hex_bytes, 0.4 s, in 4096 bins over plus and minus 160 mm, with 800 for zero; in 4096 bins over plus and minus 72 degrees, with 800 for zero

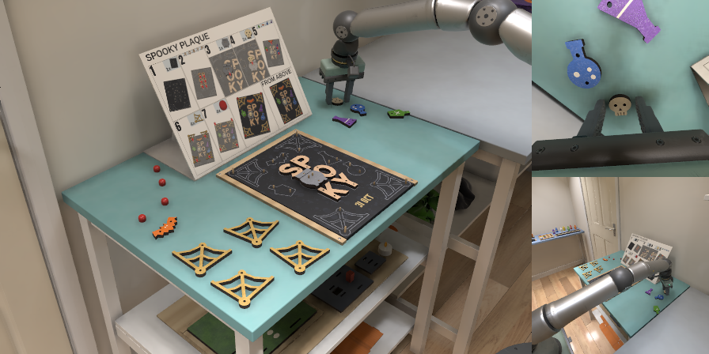R 191 719 1444, -4 98 17, -97 0 -25, 43. Base. Camera 1537, -1 56 83, 100 1 0

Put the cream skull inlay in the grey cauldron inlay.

803805827800800800CA5800800800
